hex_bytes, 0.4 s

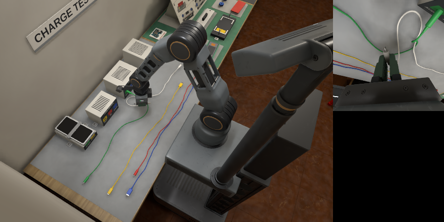R -80 971 639, -1 100 0, -11 0 99, 9. Base. Camera 1050, 3 85 52, 100 -4 0

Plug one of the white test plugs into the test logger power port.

4F7BC180A8067FFC06FFF800800800
